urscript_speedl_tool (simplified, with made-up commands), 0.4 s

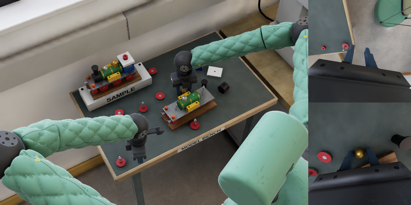R 75 1533 1169, 0 100 0, 98 0 21, 41. L -109 1380 751, 0 100 1, 12 1 -99, 31. Base. Camera 1552, -3 81 59, 100 4 0

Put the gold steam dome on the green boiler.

right: speedl(in_tool([0.001, 0.001, 0.000, 0.01, -0.01, 0.00]), a=5)
right: rq_move(210)
left: speedl(in_tool([0.000, 0.000, 0.000, 0.00, 0.00, 0.00]), a=5)
left: rq_move(184)
set_base([0.000, 0.000, 0.000])
